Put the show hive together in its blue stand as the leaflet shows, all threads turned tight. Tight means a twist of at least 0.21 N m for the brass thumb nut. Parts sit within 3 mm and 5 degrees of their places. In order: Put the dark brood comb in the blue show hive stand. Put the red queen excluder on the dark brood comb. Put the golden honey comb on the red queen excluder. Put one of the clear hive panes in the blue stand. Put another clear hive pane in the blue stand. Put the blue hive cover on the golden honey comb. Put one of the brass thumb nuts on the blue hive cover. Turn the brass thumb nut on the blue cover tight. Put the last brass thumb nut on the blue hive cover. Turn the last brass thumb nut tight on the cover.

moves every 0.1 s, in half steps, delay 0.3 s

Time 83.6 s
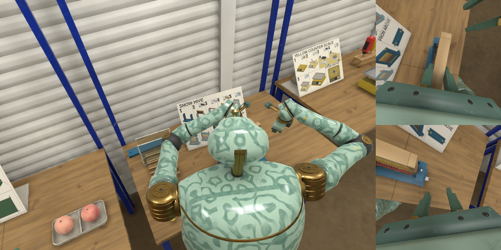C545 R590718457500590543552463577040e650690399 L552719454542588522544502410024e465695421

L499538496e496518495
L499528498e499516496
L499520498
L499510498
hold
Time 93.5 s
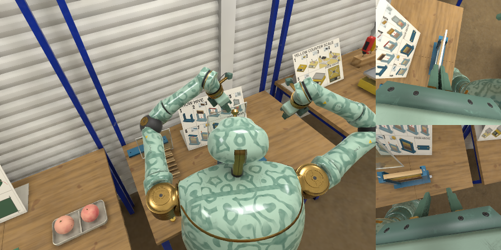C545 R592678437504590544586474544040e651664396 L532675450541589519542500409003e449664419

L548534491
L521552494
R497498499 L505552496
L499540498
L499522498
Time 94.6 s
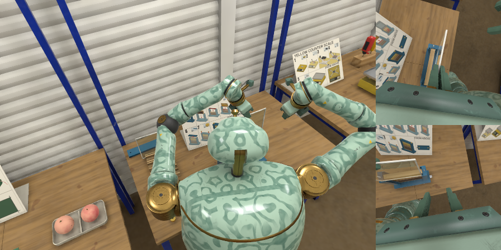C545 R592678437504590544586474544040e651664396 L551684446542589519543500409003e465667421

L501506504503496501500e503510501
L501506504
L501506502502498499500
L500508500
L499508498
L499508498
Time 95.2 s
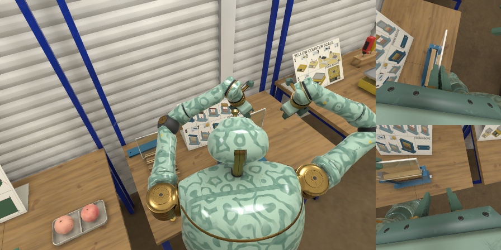C545 R592678437504590544586474544040e651664396 L552685447541589521544501410003e466668422

L499508498
L499508498
L499506498
hold
L499500498
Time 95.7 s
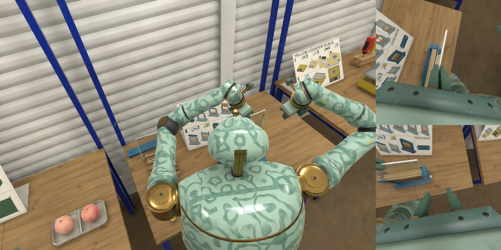C545 R592678437504590544586474544040e651664396 L552688447541588522545501411003e465671422

hold
hold
L499522498
L499548498
L500562500
L499564498
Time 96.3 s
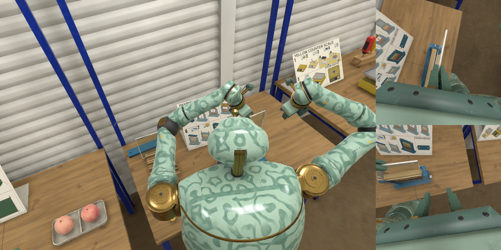C545 R592678437504590544586474544040e651664396 L552689447541588522545501410003e465671422

L499564496
L499566498
L499566498e497550497
L501566497
L501564497
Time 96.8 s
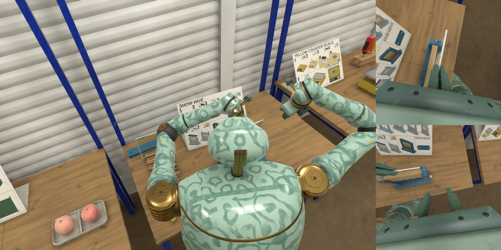C545 R592678437504590544586474544040e651664396 L552707447541588522544502410003e462684422

L499560496
L500548496
L501536497
L500526496
L500520496
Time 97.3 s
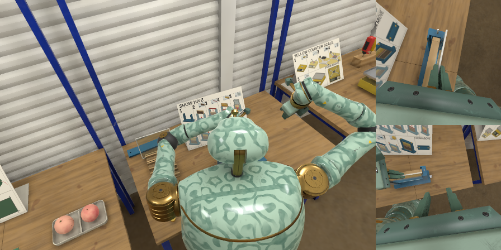C545 R592678437504590544586474544040e651664396 L552724448541588522544502410003e461694421

L500512496
hold
hold
L499498498500500500500
hold
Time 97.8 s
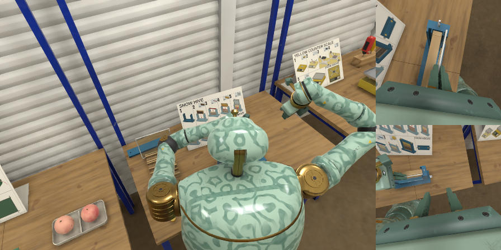C545 R592678437504590544586474544040e651664396 L552731448541588522544502410003e460699420

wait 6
L499498498500500500517
hold
hold
hold
L500500500
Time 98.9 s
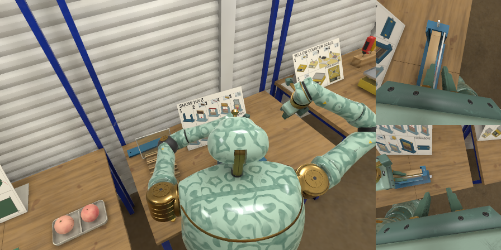C545 R592678437504589544586474544040e651664396 L552731447541588522544502410020e460698420

hold
hold
L492474501498500501510
L477452502
L446452509500502500500
L415464519
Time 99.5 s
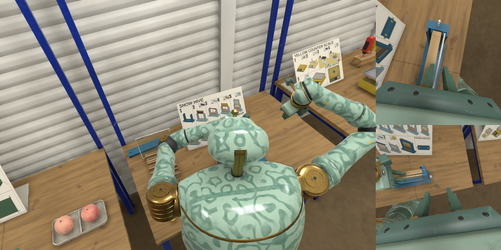C545 R592678437504589544586474544040e651664396 L552731448541588522544502410020e460698420

L398478523500502500500
L393486522500504500500
L395488522
L395488522498504501500e420500468
L394490524
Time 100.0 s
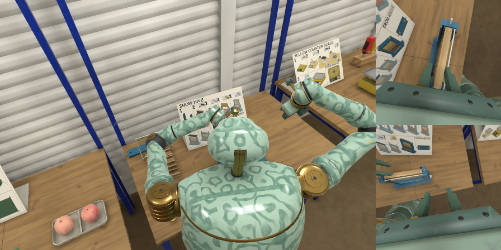C545 R592678437504590544586474544040e651664396 L535721451541588522544502410030e446693419

L392490525500502500500
L391488523500502500500
L393488522498504501500
L396490524
L396490524500502500500
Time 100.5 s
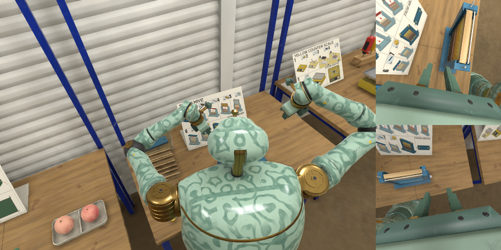C545 R592678437504590544586474544040e651664396 L505718457542588520541501409030e424692410

L393488522500502500500
L393488522500504500500
L396488524
L396488524
L396488524498502501500
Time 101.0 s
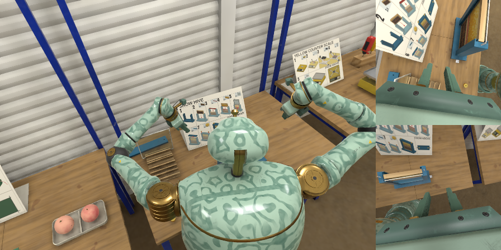C545 R592678437504590544586474544040e651664396 L476714464543588519539501408030e409688399

L396488524
L398488523501504502500
L398490523
L405490520500502500500
L419490517
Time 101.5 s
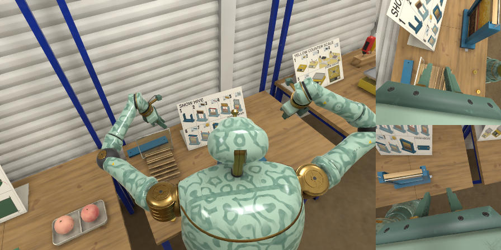C545 R592678437504589544586474544040e651664396 L447711470544588517536500407030e404683394

L437492515501502502500
L455494512
L477498506
L494500502
hold
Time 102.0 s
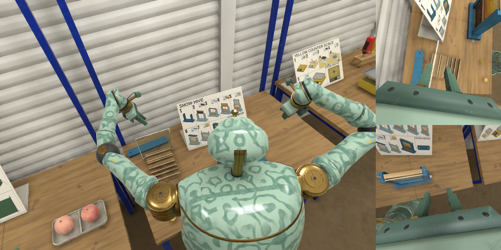C545 R592678437504589544586474544040e651664396 L423708475545588516534500406030e406677396

L500498500
hold
L502502499
L507522502
L514544503500498500500
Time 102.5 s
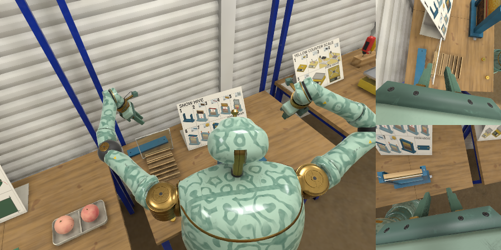C545 R592678437504590544586474544040e651664396 L420708476544588516534500406030e407676397

L520562503
L522570502500498500500
L523570504
L521566505
L517558505
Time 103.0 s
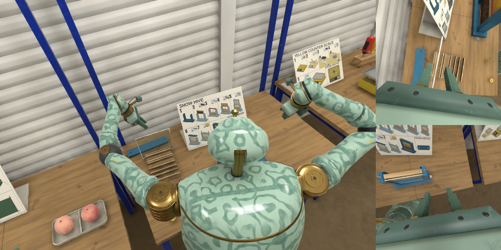C545 R592678437504590544586474544040e651664396 L423719477544589516534500406030e407681397

L513548501500498500500
L509538501
L504530500
L502516499
hold
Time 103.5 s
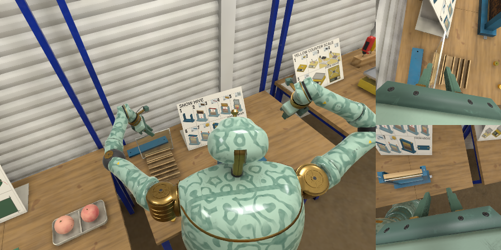C545 R592678437504590544586474544040e651664396 L428735478544589516535500406030e407690397

hold
hold
hold
L500500500500500500470
hold
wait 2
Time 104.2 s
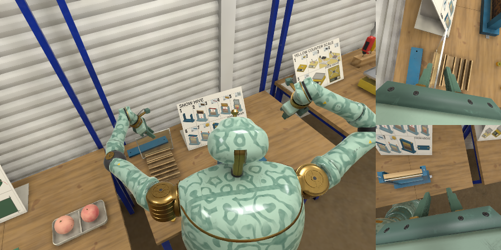C545 R592678437504590544586474544040e651664396 L428738478543588517536500407025e408692397

L501490497
L501474497
L501454497
L501442497
L501442497
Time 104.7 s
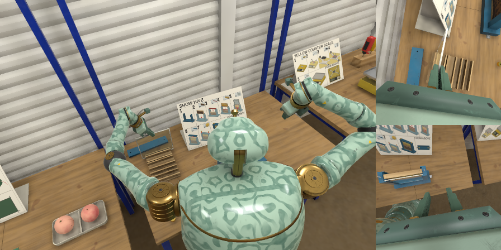C545 R592678437504590544586474544040e651664396 L428737479543589517536501407004e408691397

L500452500
L500468500
hold
L499496498
hold
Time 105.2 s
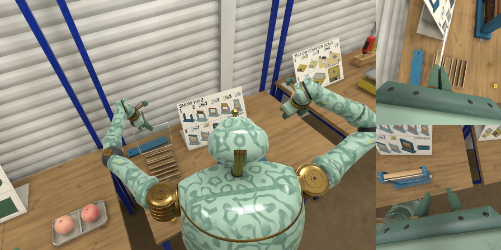C545 R592678437504589544586474544040e651664396 L428725478544588517536500407003e407685398

hold
L526488495
L553476489e495508493
L575468483
L587464481500498500500
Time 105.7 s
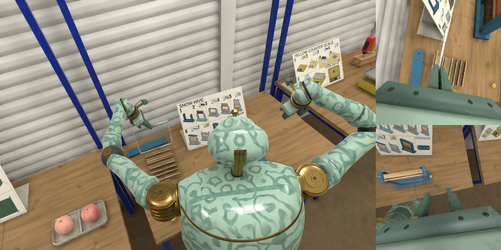C545 R592678437504590544586474544040e651664396 L429723478544588517536500407003e407684398

L593462481
L595460480
L595460480499498498500
L594460478
L594460478
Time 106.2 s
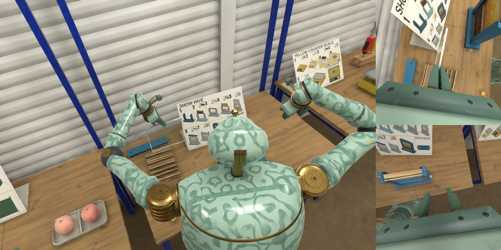C545 R592678437504590544586474544040e651664396 L451715474543589517537500407003e407685397

L595462480500498500500
L593462481
L593460481
L593462481
L595462480502498499500
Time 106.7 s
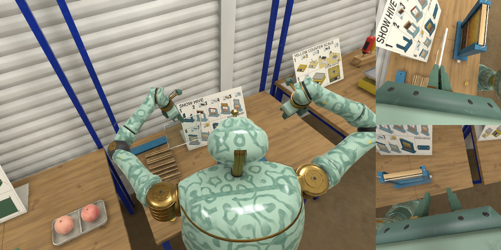C545 R592678437504590544586474544040e651664396 L480703468543589518539500408003e415681405

L595462480
L593460481500498500500
L592462479e567480531
L594462478499498498500
L595462480
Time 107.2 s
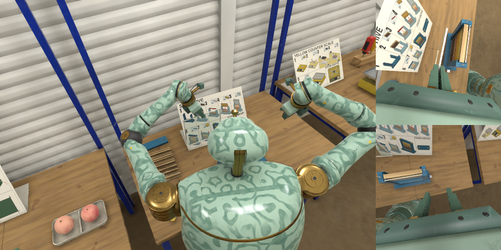C545 R592678437504590544586474544040e651664396 L506693464542589519540500409003e430675414

L593460481502498499500
L593462481
L590464479500498500500
L580474481
L565486486
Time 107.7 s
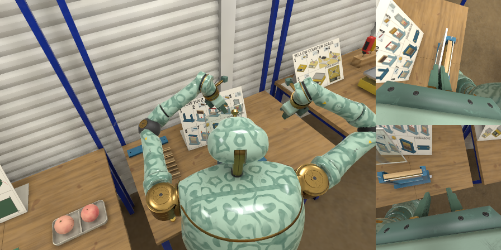C545 R592678437504590544586474544040e651664396 L529684459542589519542500409003e446669420

L540508492
L515524494
L501520497
hold
L499498498
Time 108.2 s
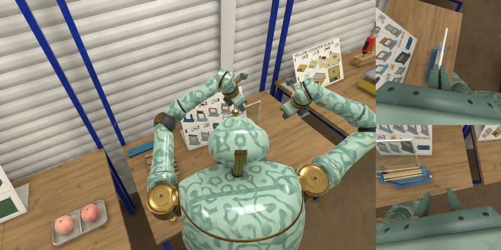C545 R592678437504590544586474544040e651664396 L547682456542589519543500409003e463664421

hold
L499498498502498499500
L498502501502496499500
L497504503502496499500
L497506503502496499500
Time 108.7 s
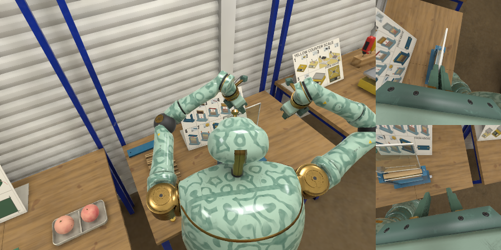C545 R592678437504590544586474544040e651664396 L547684456542588520543500410003e462666421

L496508501502498499500
L497508499
L499508498
L499508498
L499508498
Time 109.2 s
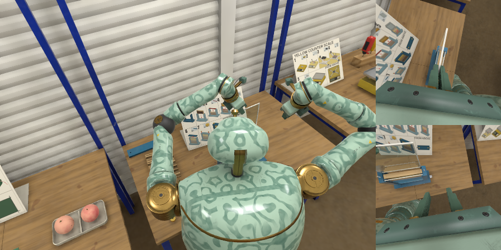C545 R592678437504590544586474544040e651664396 L546686456542588522545501411003e461667421

L499508498
L499508498e501514502
hold
hold
hold
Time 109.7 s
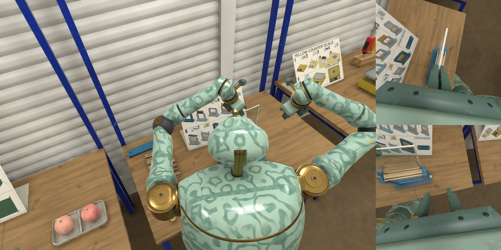C545 R592678437504590544586474544040e651664396 L546689456542588522545501411003e461670422

hold
hold
L501498497
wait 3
L499522498
L499548498
L499560498499500498500
L499564498
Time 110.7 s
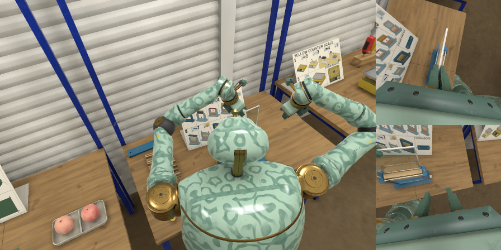C545 R592678437504590544586474544040e651664396 L546689456542588522545501411003e461670422

L499564498
L499564498
L500566496
L499566496
L499564498
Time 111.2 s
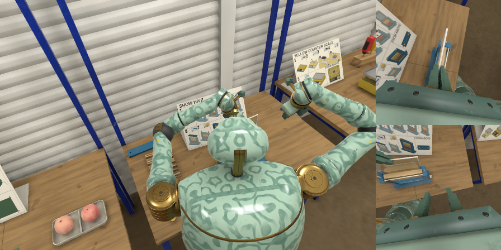C545 R592678437504590544586474544040e651664396 L546705456543588522545501411003e458681422

L499558498
L501548497e500538494
L501536497
L501526497
L500518496
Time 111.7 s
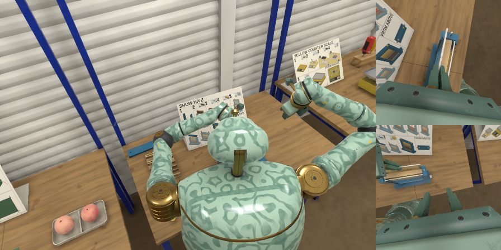C545 R592678437504590544586474544040e651664396 L546724456542588522545501411003e456692421

L500508496
hold
L501498497
hold
L501500497500498500517
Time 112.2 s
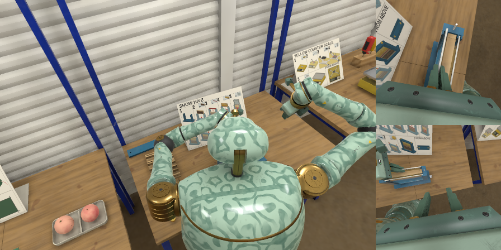C545 R592678437504590544586474544040e651664396 L546731456542588522545501411003e456697420

hold
hold
hold
hold
hold
L496476495
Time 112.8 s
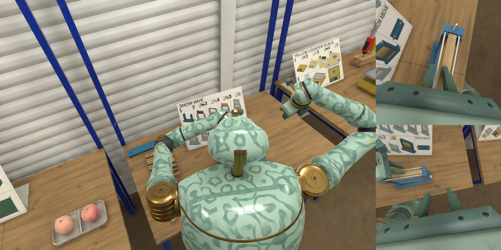C545 R592678437504589544586474544040e651664396 L546731456542588523545501411020e456697420

L488450490
L466436476
L446436463
L432442455
L426450451
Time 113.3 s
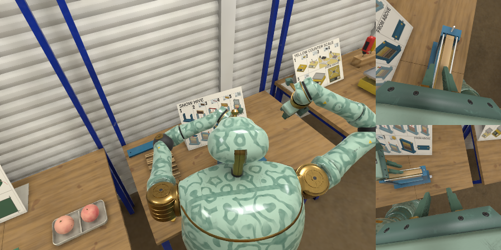C545 R592678437504590544586474544040e651664396 L545726455542588523545501411020e455694421

L425456447
L424456445
L424456445e434484471
L425454447e435484469
L425454447e436480464
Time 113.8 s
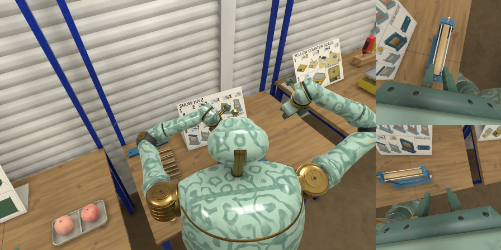C545 R592678437504590544586474544040e651664396 L528711443543587523546501411020e437687417

L424456445
L424456445
L423454447
L425454447
L424456445499502503500
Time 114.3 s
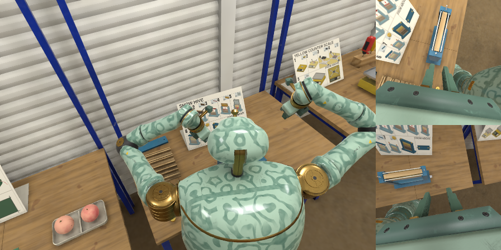C545 R592678437504590544586474544040e651664396 L507699428543587523546501411020e419682408

L425456447
L427456448
L435460452
L444466459
L457472469
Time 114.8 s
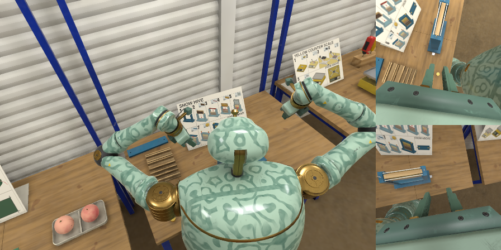C545 R592678437504590544586474544040e651664396 L487686413543588523545501411020e403676392

L468480476
L482488487
hold
hold
hold
